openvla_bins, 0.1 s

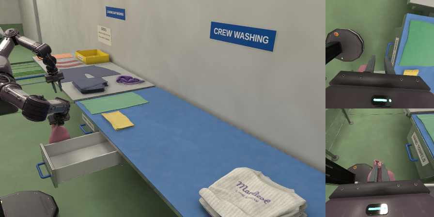R -637 86 1666, -45 34 83, 81 -24 54, 8. L -710 -124 1883, 10 88 46, 83 -32 45, 25. Base. Camera 1629, 2 -92 -39

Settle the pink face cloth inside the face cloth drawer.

133 135 121 128 128 128 14 128 128 128 128 128 128 58 128 128 128
